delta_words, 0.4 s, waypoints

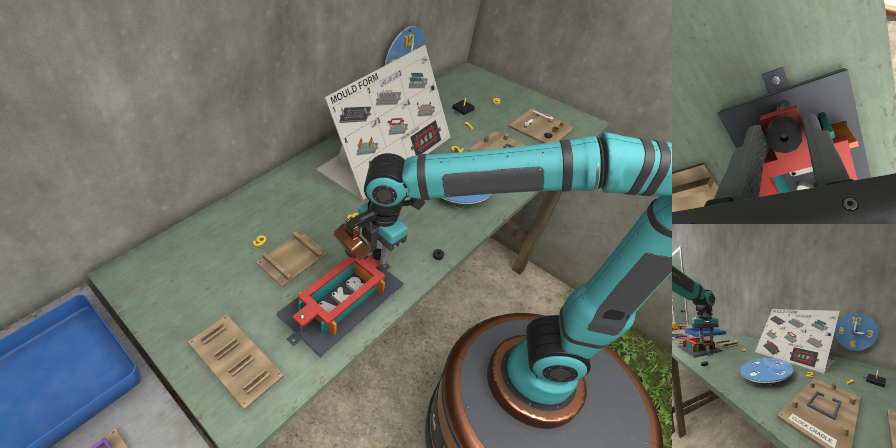R 108 835 707, 0 100 1, 62 1 -79, 33. Camera 910, 1 72 69, 100 -1 0

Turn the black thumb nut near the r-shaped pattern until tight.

R near 1 ccw 55
